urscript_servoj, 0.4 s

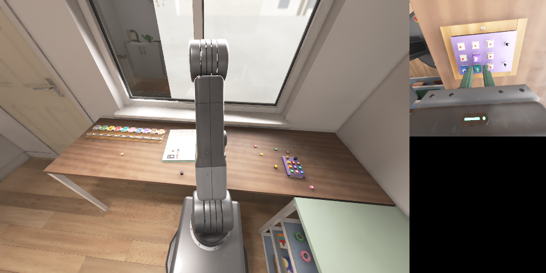R joints -9 42 119 0 18 -81, 385 -17 45, 0 0 -100, 100 0 0, 22. Torso joints 434. Base. Camera -87 8 739, 71 7 -70, 10 -100 0
servoj([-0.1505, 0.7381, 2.0849, -0.0060, 0.3208, -1.4155])
rq_move(204)
set_torso([0.434])
set_base([0.000, 0.000, 0.0000])

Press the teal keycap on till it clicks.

servoj([-0.1475, 0.7199, 2.0849, -0.0059, 0.3394, -1.4190])
set_base([0.000, 0.000, -0.0001])
